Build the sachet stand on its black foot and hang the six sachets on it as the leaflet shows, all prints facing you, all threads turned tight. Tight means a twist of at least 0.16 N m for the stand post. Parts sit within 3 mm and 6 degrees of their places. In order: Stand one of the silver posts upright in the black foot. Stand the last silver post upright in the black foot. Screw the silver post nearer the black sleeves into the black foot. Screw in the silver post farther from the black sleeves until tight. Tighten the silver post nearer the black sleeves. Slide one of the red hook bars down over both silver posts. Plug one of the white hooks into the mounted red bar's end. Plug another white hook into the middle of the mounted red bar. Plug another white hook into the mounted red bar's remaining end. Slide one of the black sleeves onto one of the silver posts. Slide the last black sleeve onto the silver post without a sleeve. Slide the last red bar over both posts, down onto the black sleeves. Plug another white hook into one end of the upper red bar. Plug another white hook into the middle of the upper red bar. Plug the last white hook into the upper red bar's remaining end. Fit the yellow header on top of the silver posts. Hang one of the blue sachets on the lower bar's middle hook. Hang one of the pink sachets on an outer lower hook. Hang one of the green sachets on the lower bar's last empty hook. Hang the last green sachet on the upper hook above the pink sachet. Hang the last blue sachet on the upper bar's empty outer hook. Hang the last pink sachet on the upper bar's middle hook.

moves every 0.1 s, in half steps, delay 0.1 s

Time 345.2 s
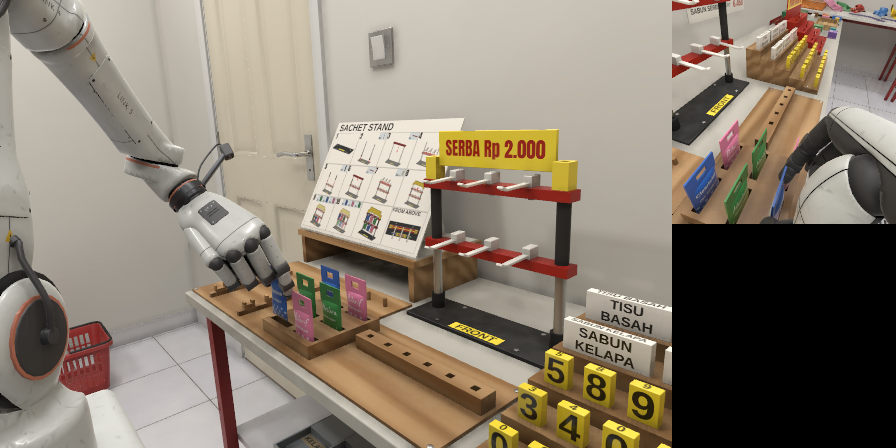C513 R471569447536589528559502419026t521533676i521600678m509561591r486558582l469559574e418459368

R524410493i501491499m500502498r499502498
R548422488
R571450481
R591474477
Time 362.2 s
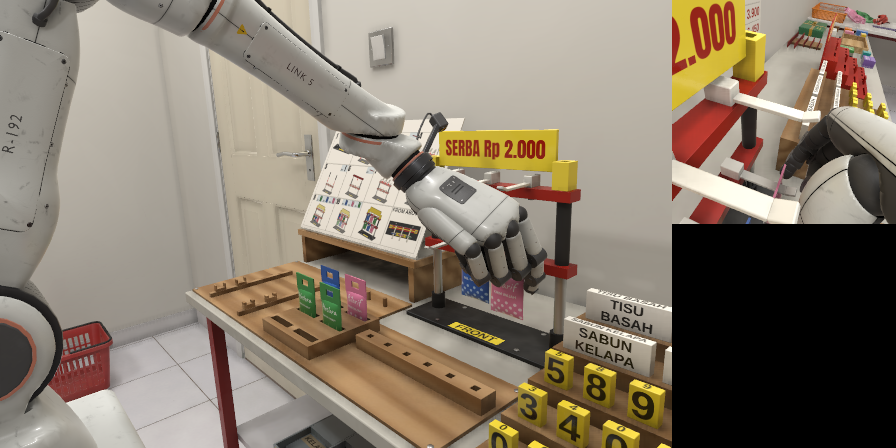C513 R559564417535589528559502419038t522525676i522608678m509561605r486558592l470556584e440462367

R498498496500500498500
R494498492502500494500r500499501
R490496488506500488500
R483494485507500484500
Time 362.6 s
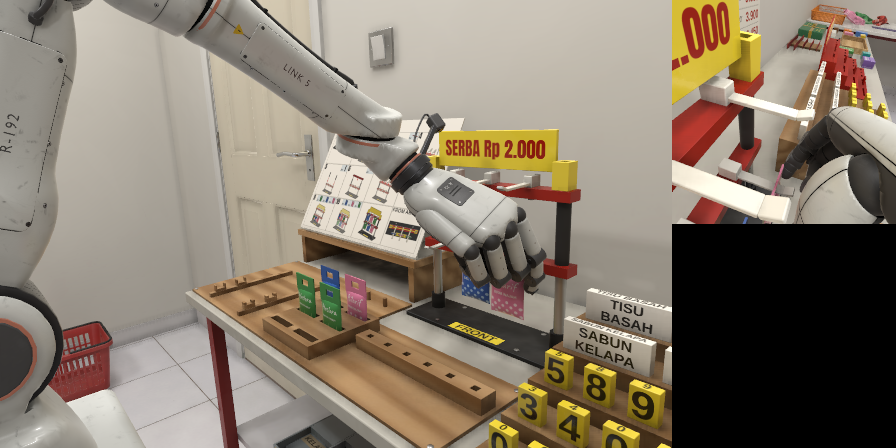C513 R559564416538588529559501419038t522525676i522608678m509561605r486557593l470555585e440461366

R481490485509502484500
R486480489508502488500
R494474494504500494500
R498476496
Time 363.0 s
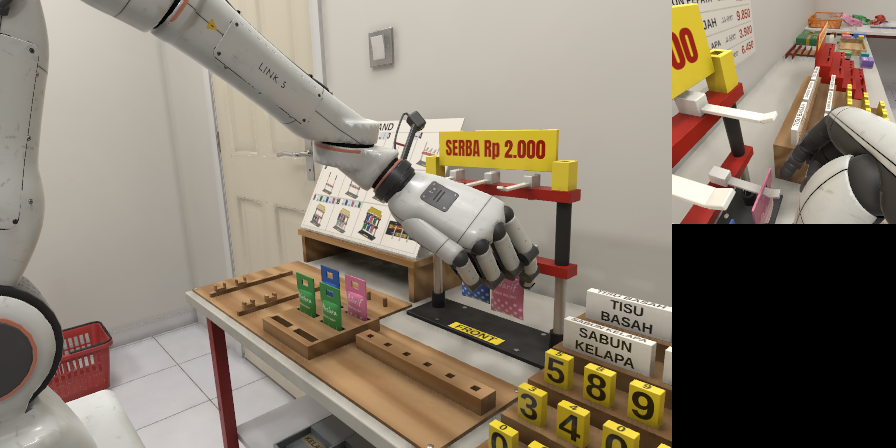C513 R556560414547582533558500419038t522525676i522608678m509561605r486557593l470555585e434459362

R498484498
R500490500
R500496500
hold
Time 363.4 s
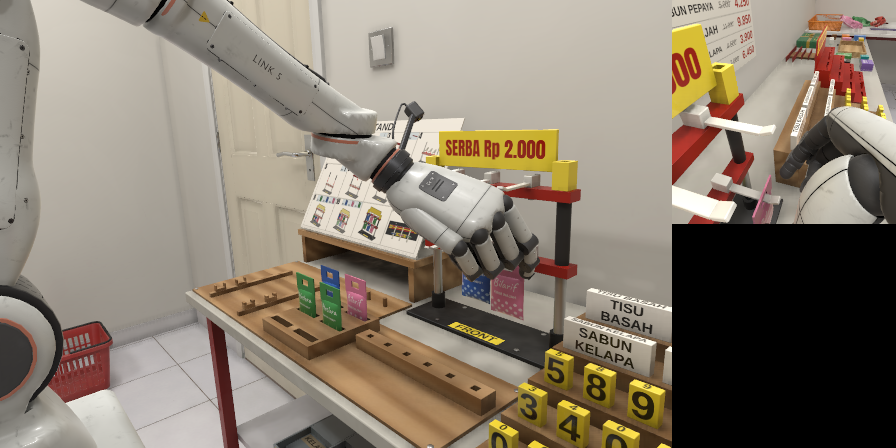C513 R556557414547582533559500419038t522525676i522608678m509561605r486557593l470555585e432459361

hold
Rt499504500i499496500
Rt499510500i499491500
Rt500512500i500488500
Rt500511500i500487500
Rt500509500i500488500
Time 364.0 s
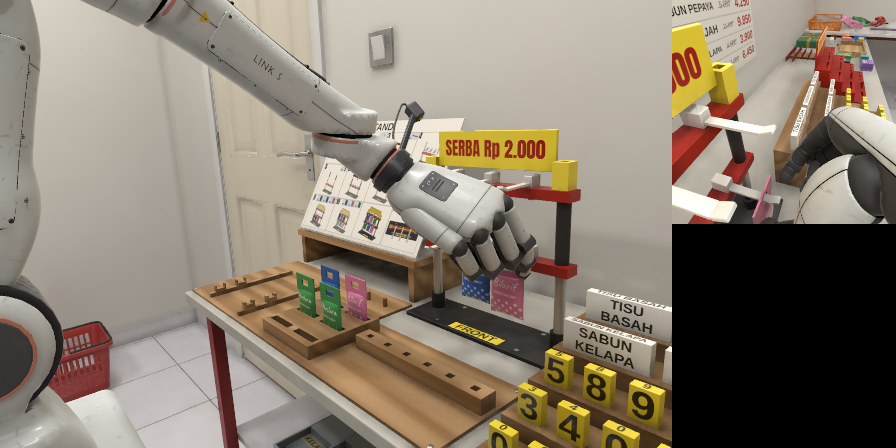C513 R556557414547582533559500419025t521534676i521600678m509561605r486557593l470555585e432459361

Rt500508501i500494500
Rt500502500i500496499
Rt500503500i500498500
Rt500502499i500495499m500500499l500500499
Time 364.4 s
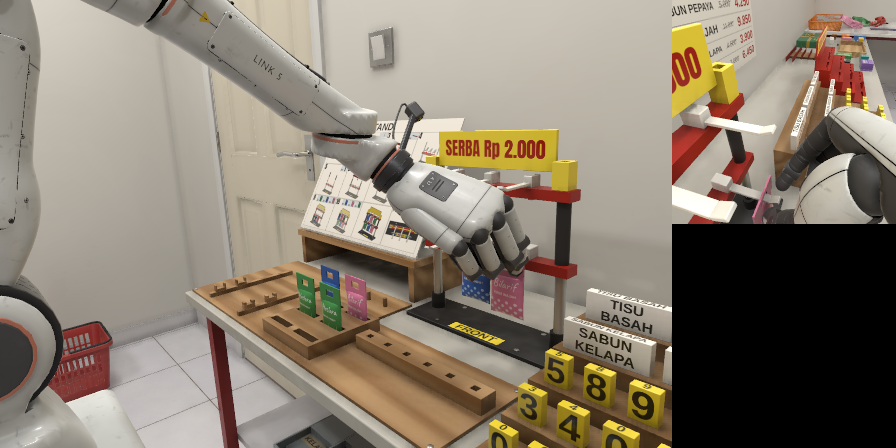C513 R556557414547582533559500419010t521544677i522589678m509561605r486557593l470555585e432459361

Rt500499500i500499500m500501500l500501500
Rt500501500
Rm500500501
R500498500t500501500
hold
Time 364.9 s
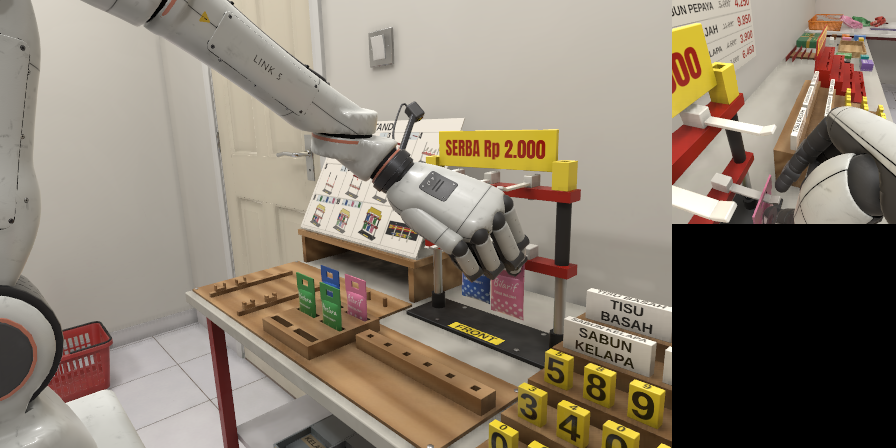C513 R556557414547582533559500419008t521546676i522587678m509562605r486557593l470556585e432459361

R502498500l500499500
hold
hold
R500500500
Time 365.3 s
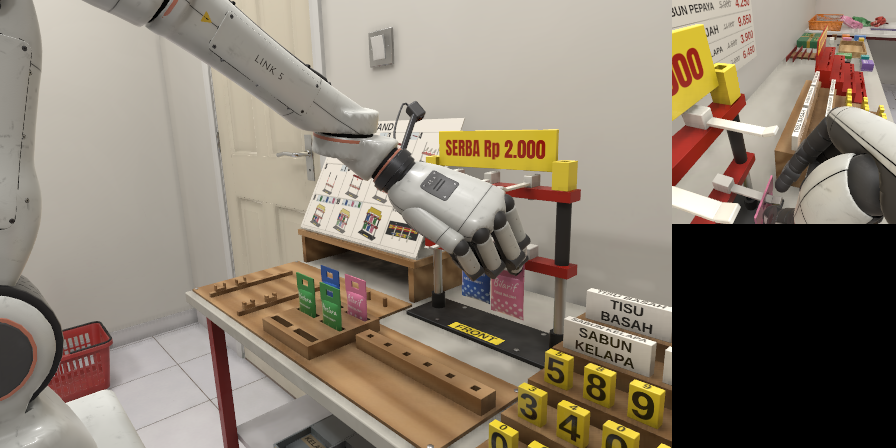C513 R557557414547582533559500419007t521546676i522587678m509562606r486557593l469555585e433459361

hold
R502498500
R504498502
R508498504
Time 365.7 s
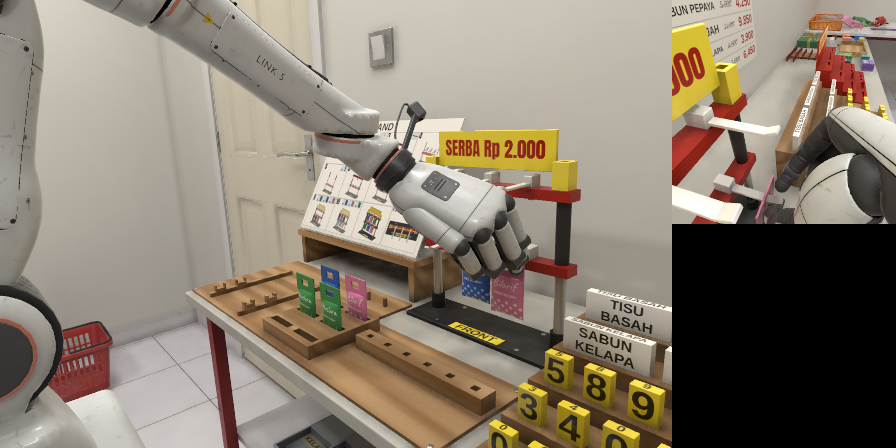C513 R557557415547582533559500419007t521546676i522587678m509562606r486557593l469555585e433459361

R510498508
R512498508
R512500508
R508498506
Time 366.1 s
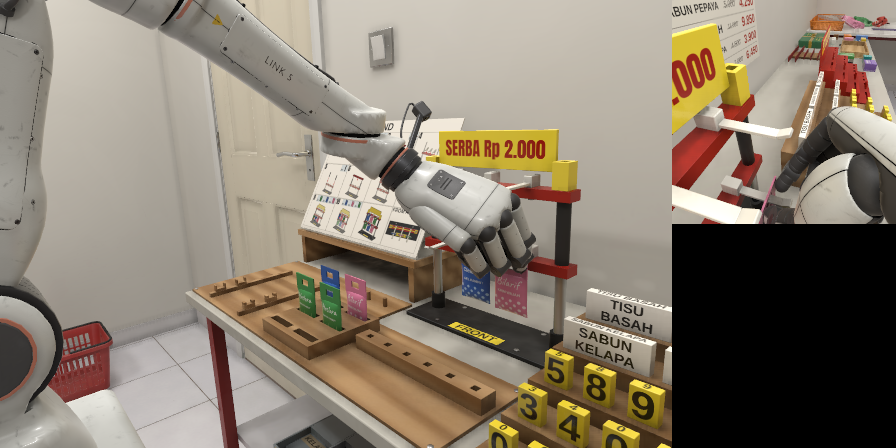C513 R559558416547582533559500419007t521546676i522587678m509562606r486557593l469555585e435460363

R506496504500500498500
hold
hold
hold
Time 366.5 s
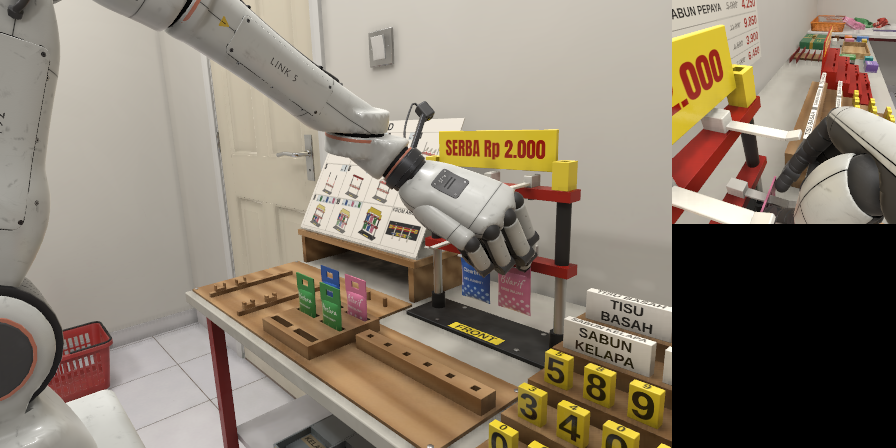C513 R561557417547582533559499419007t521546676i522587678m509562606r486557593l469555585e436460364

hold
R486494489t500498500i500502500
R469490479t500492500i499508500
R445484476500500500500t500487500i499513500
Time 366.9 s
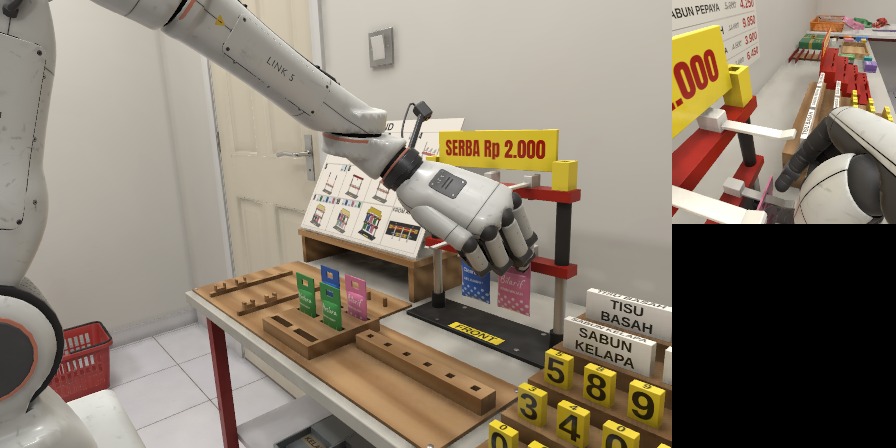C513 R559557416547582533558499419009t521544676i522588678m509562606r486557593l469555585e435460363

R425482483t500484500i499517500
R412486505498500504500t500487500i500513500
R407494527496500506500
R404500546496500506500
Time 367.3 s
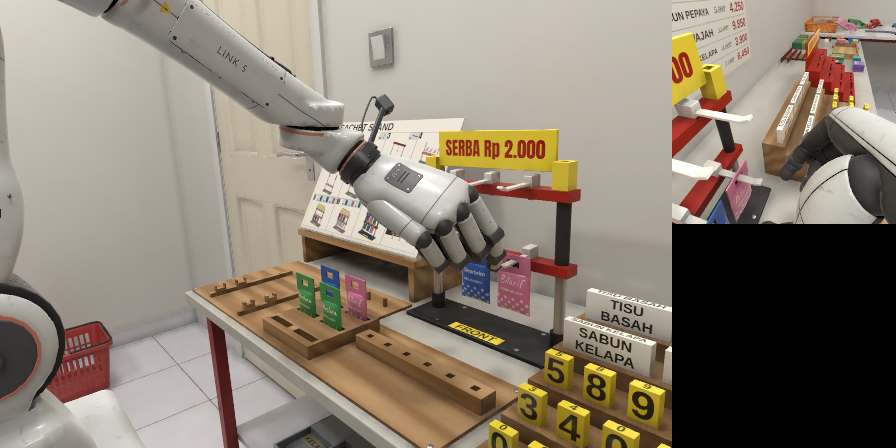C513 R543554415547582533558499419036t521527676i521606678m509562606r486557593l469555585e425457356

R402500554498500506500
R400500558498500508500
R402502556496498508500
R402502558496498508500
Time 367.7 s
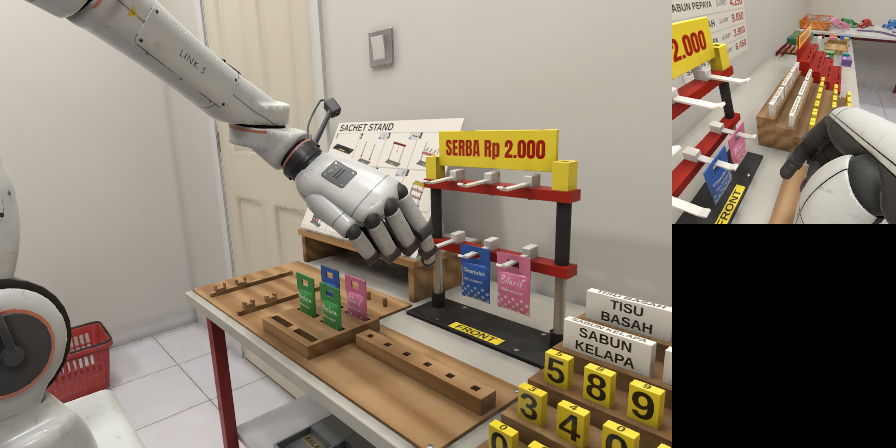C513 R522554426545584530558499418038t521525676i522607678m509562606r486557593l469555585e421457354

R402502556498498510500
R402502556498498510500
R402502556498498508500
R402502556498498508500
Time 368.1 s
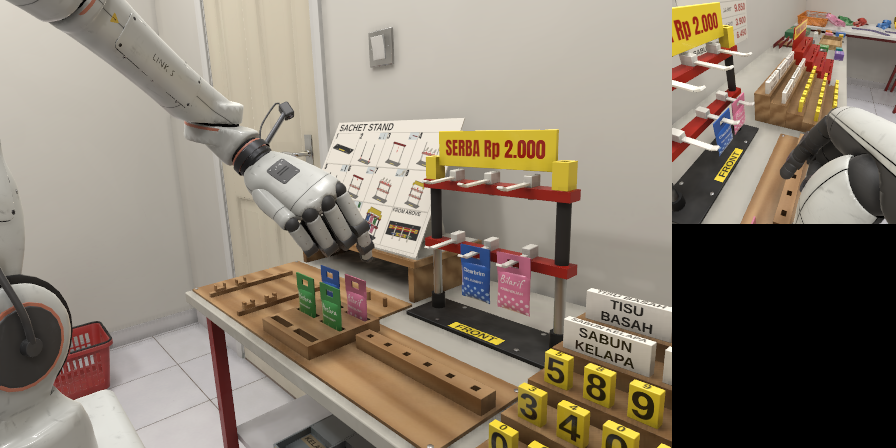C513 R500554438541587528558499418038t521525676i522607678m509562606r486557593l469555585e420457356

R406504554498498508500
R416512549498498508500
R433524539
R461540523500498506500
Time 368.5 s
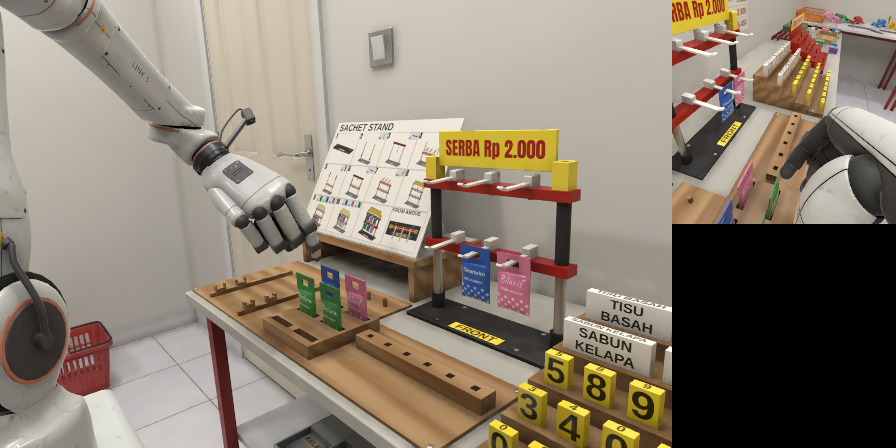C513 R481556449538589527558500418038t521525676i522607678m509562606r486557593l469555585e419458363

R482550513
R496544504
R500530500
R500514498
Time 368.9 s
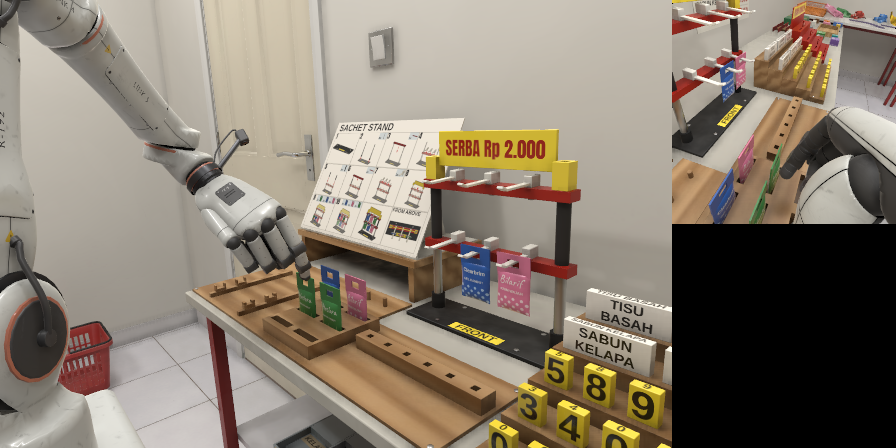C513 R477566452536589527558501419038t521525676i522607678m509562606r486557593l469555585e420459370

hold
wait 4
R502500498
hold
R502498498
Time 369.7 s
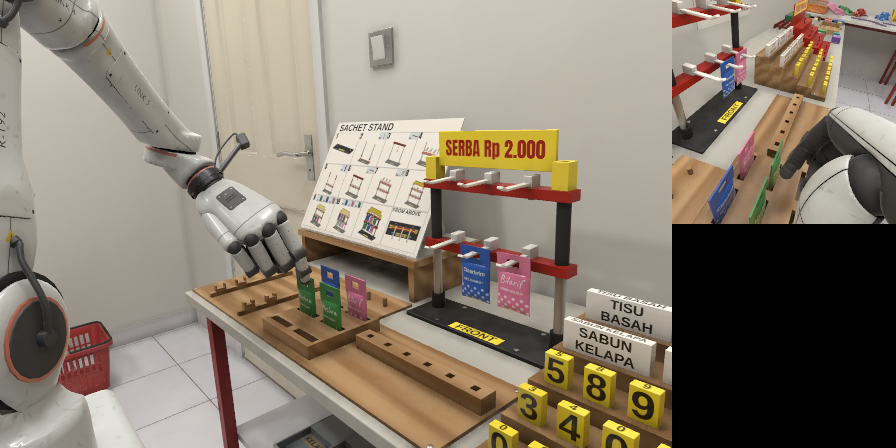C513 R477567452536589527559501419038t521525676i522607678m509562606r486557593l469555585e420459370

hold
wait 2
R502510498
R504522500
R508534502
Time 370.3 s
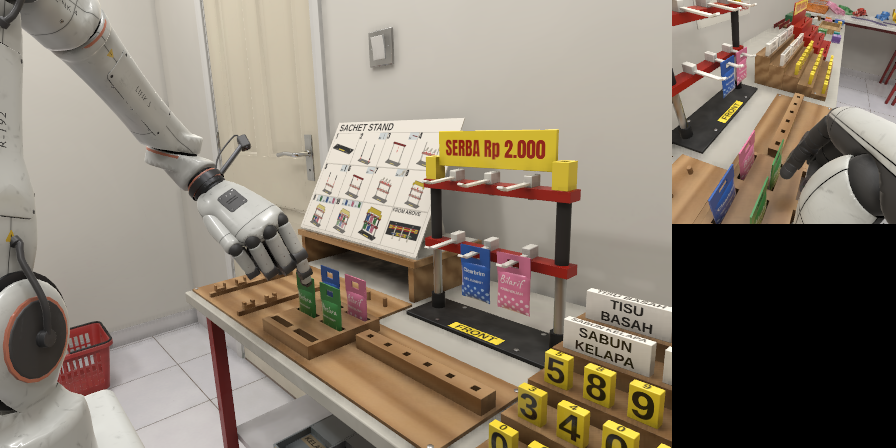C513 R478569452536589527559501419038t521525676i522607678m509562606r486557593l469555585e420459371

R510540506
R514536507
R516524509
R514514507502500500500
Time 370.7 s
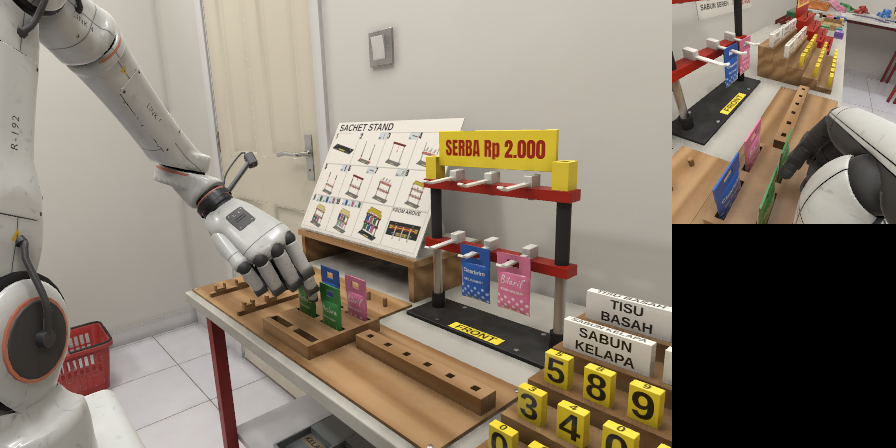C513 R480577454536589527559501419038t521525676i522607678m509562606r486557593l469555585e421461377

R512506504
hold
R502500500
Ri499501500
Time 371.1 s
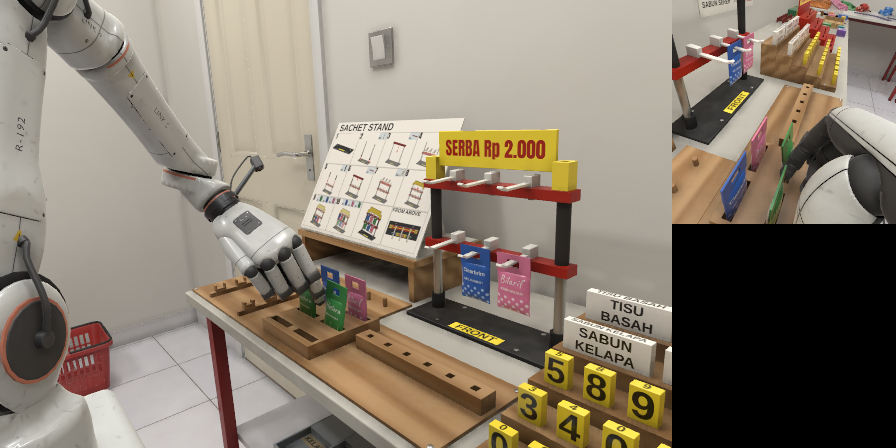C513 R482578455536589528558502419038t521525676i522607678m509562606r486557593l469555585e422462379

Ri499502500
Rt500504500i500498500
Rt500506500i500495500
R500498498
Rt500505500i500495500
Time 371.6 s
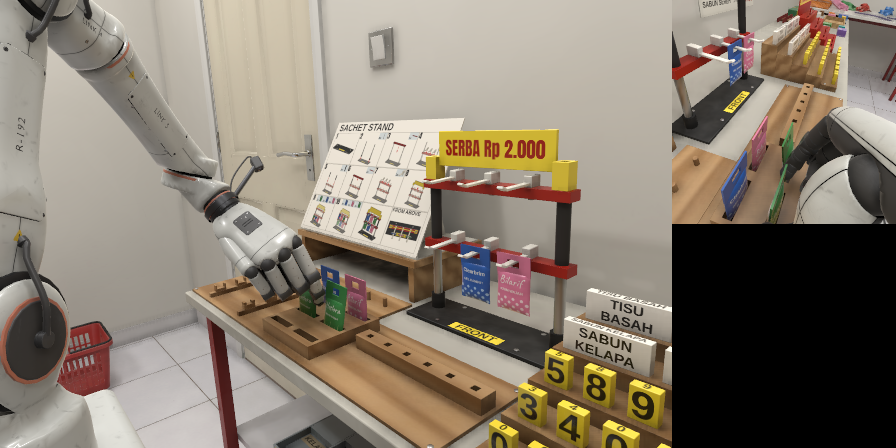C513 R482578455536589528558502419034t521528677i521605678m509562606r486557593l469555585e422462379

Rt500502500i500498500
Rt500505499i501494499m500500497r500500498l501501498
Rt501509498i501491498m500499495r500500496l501501496
Ri501491498r500500496l501501496
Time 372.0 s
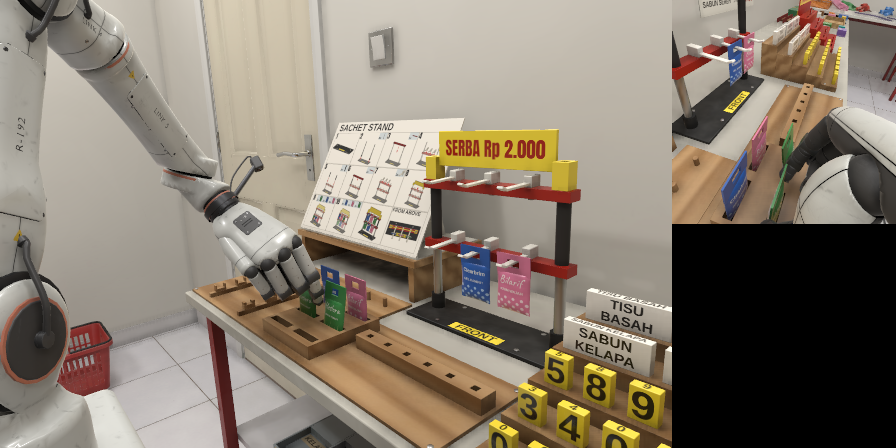C513 R482578455536589528558502419031t521530677i521604678m509562605r486557593l470555584e422462379

Rt501510499i501490499m500500495r500500496l501501496
Ri501491499m500500495r500500496l501501496
R500496498m500500496r499500496
R500490498m500500496r499501496l500501497
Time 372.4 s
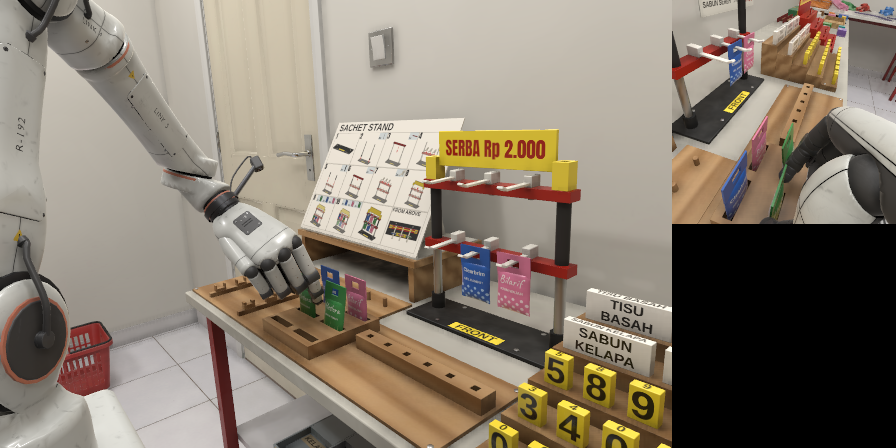C513 R482578455536589528558502419028t522532676i522601678m509561598r486557587l470557579e422462379

R500478498m500500496r500501496l500501497
R502454498t500509498i501490498m500500496r500501496l500501497
R502430498m500501497r500501497l500501497
R508410498
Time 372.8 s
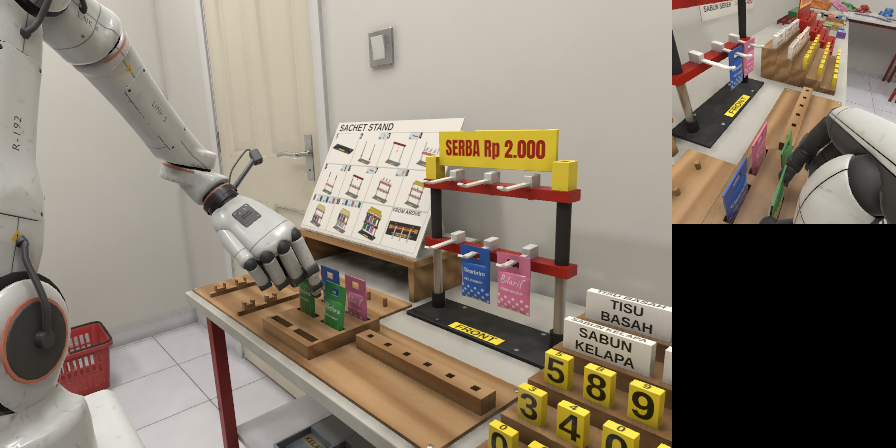C513 R482573455536589528559502419026t522533676i522601678m509561593r486558582l470558575e422461376

R516404495m500502498r499502499
R538418489
R561436480
R585468471t501509499m500501499r500502499
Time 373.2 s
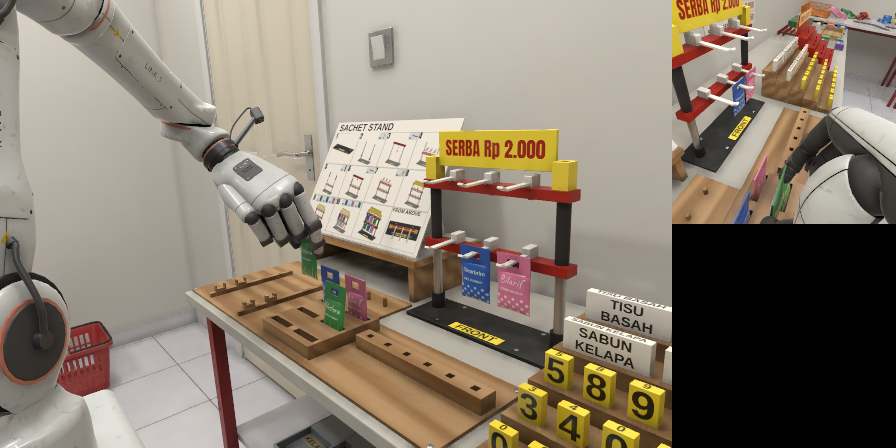C513 R486554454535589528559502419027t521534676i522600678m509563590r486559580l469559573e421459367

R599490464
R605506462
R605512460
R601524460
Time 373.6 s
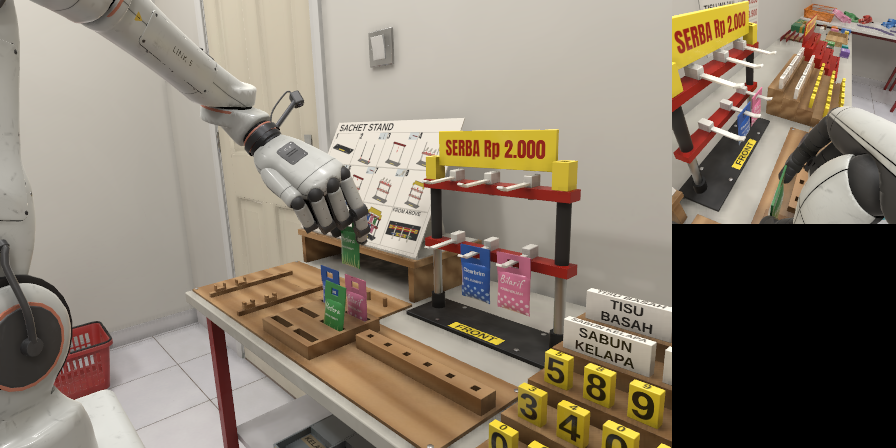C513 R506551447535590528559502419027t522534677i522600678m509564589r486561580l469559573e424458365

R595534462
R583540473
R566536488
R546528498
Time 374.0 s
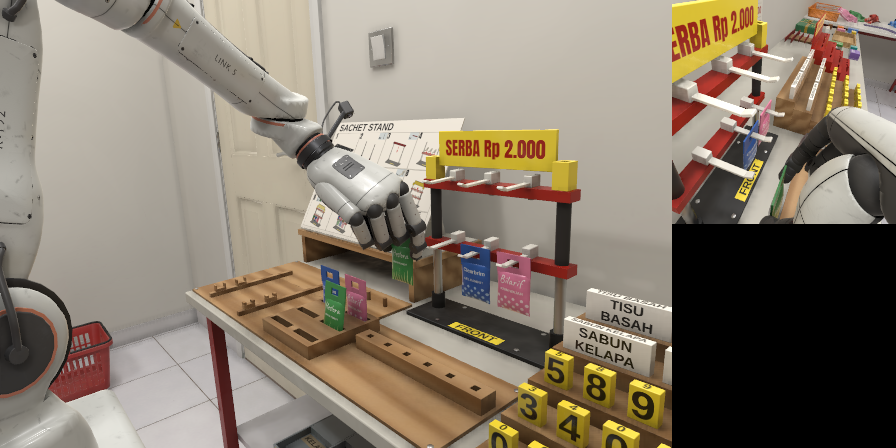C513 R526557440535590528559502419027t522534677i522600677m509564589r486561580l469559573e429460368

R526516503
R510506504
hold
hold
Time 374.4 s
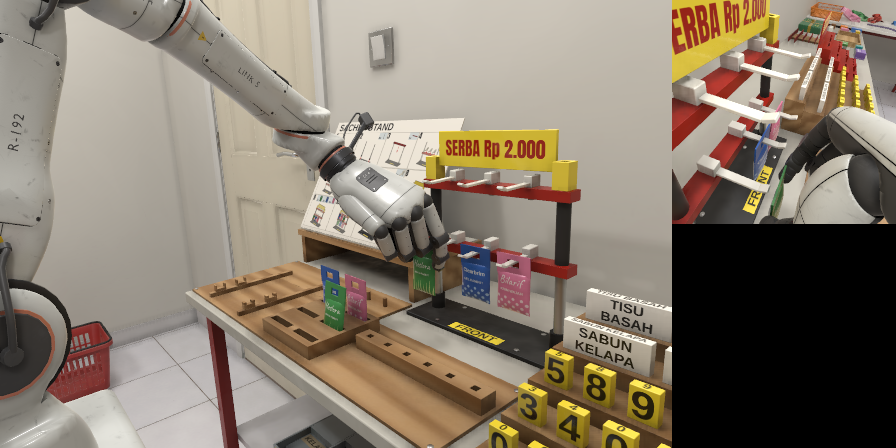C513 R533562441535589527559502419027t522534677i522600677m509564589r486561580l469559573e433461372

hold
hold
hold
R498498498
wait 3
R502498502
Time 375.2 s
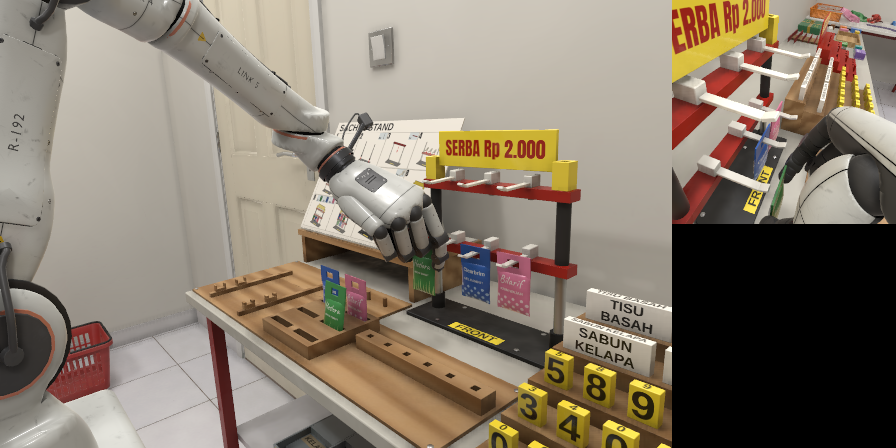C513 R533562441536589527558501419027t522534677i522600677m509564589r486561580l469559573e433461372

R504500506500500498500
R510502510
R517504513
R523506515
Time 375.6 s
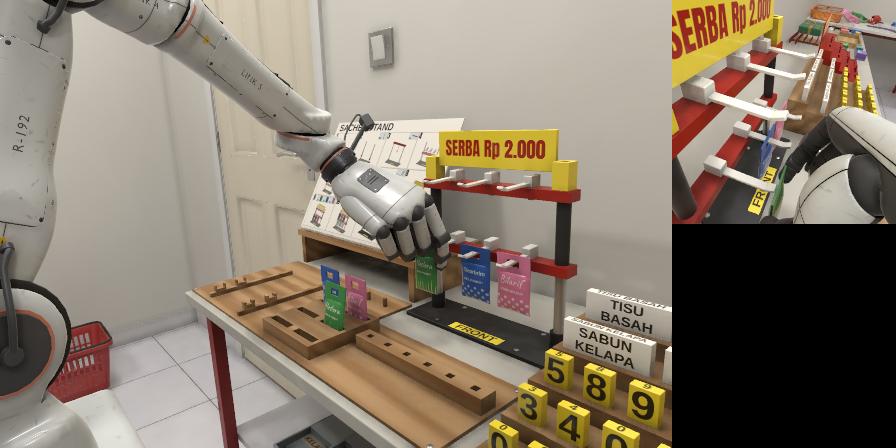C513 R535562443537589527558501419027t522534677i522600677m509564589r486561580l469559573e434462373

R523506513
R514504507
R508500504
R502500500
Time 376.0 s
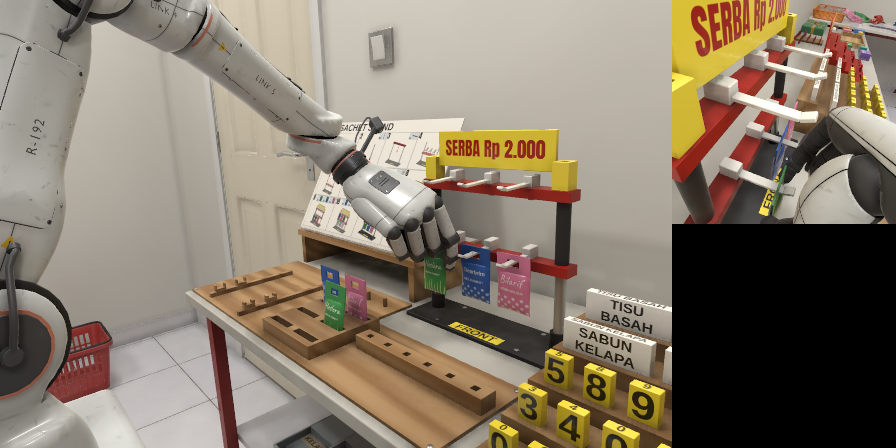C513 R539564446536589527558501419027t522534677i522600677m509564589r486561580l469559573e437464377

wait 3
Rt500504499i500495499
R500498498t500501500i500499500
Rt500499500i500501500
Rt500499500i500502500
